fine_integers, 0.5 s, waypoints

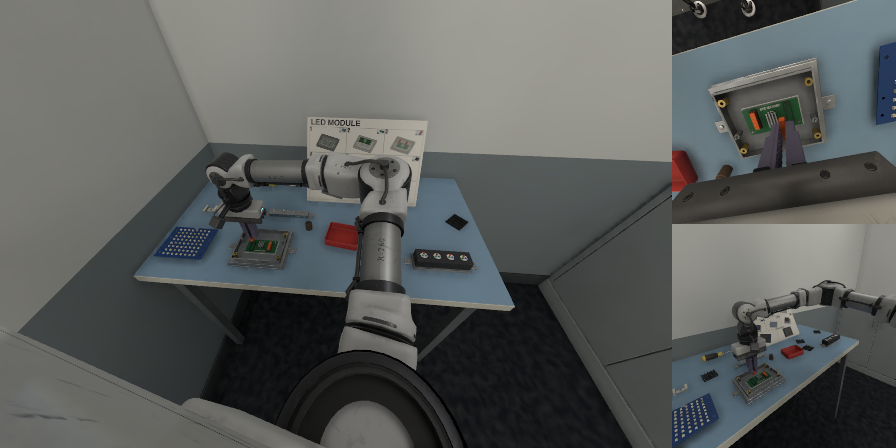R 599 397 66, 0 0 -100, -20 98 0, 7. Base. Camera 246 24 579, 66 20 -72, 29 -96 0
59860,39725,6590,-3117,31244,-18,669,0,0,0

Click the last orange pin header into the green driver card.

59017,40657,4580,-3150,31254,30,0,-62,-89,-4
